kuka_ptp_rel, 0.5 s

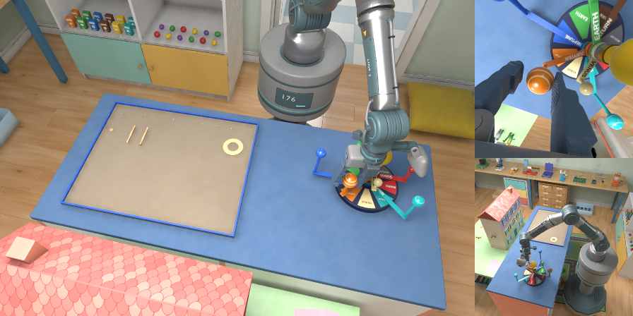R joints -22 38 90 0 51 12, 592 226 138, 2 0 -100, -17 98 0, 52. Torso joints 120. Base. Camera 1154 13 1009, -54 -14 -83, -22 97 -1

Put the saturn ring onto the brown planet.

PTP_REL {A1 0.01, A2 -1.59, A3 -0.60, A4 -0.06, A5 2.15, A6 0.28}
